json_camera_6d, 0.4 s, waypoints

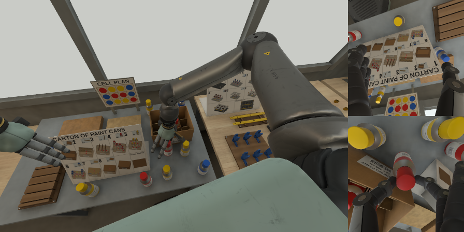R -34 135 683, -6 66 75, -61 56 -55, 28, tips 0 -24 144, 23 88 141, 0 21 146, -23 87 141. L -450 124 444, 0 62 79, -98 -14 12, 126, tips 0 76 145, 23 -74 147, 0 -74 147, -23 -74 147. Base. Camera 803, 0 -61 -79
{"right": {"position": [-0.034, 0.135, 0.683], "rotation": [0.786, 0.495, -0.371, -0.615, 0.563, -0.552], "gripper": 0.028, "thumb": [0.000, -0.024, 0.144], "index": [0.023, 0.088, 0.141], "middle": [0.000, 0.021, 0.146], "ring": [-0.023, 0.087, 0.141]}, "left": {"position": [-0.450, 0.124, 0.444], "rotation": [-0.182, 0.773, -0.607, -0.983, -0.141, 0.116], "gripper": 0.126, "thumb": [0.000, 0.076, 0.145], "index": [0.023, -0.074, 0.147], "middle": [0.000, -0.074, 0.147], "ring": [-0.023, -0.074, 0.147]}, "base": [0.000, 0.000, 0.000]}

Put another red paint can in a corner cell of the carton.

{"right": {"position": [-0.048, 0.054, 0.600], "rotation": [0.402, 0.726, -0.558, -0.910, 0.248, -0.333], "gripper": 0.013, "thumb": [0.000, -0.014, 0.141], "index": [0.023, 0.088, 0.140], "middle": [0.000, 0.003, 0.140], "ring": [-0.023, 0.080, 0.144]}, "left": {"position": [-0.449, 0.124, 0.444], "rotation": [-0.182, 0.774, -0.607, -0.983, -0.141, 0.116], "gripper": 0.126, "thumb": [0.000, 0.076, 0.145], "index": [0.023, -0.074, 0.147], "middle": [0.000, -0.074, 0.147], "ring": [-0.023, -0.074, 0.147]}, "base": [0.000, 0.000, 0.000]}
